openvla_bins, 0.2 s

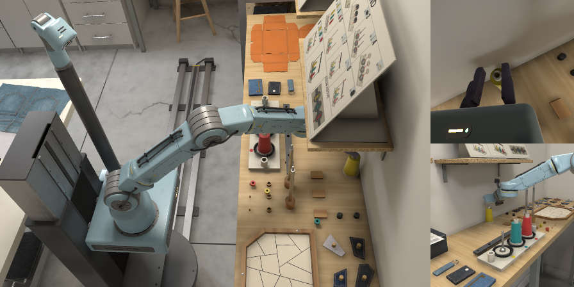R 442 28 1285, 86 50 9, -38 74 -55, 29. Base. Camera 1169, -10 -63 -77

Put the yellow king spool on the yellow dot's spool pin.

127 131 134 126 129 128 104 128 128 128
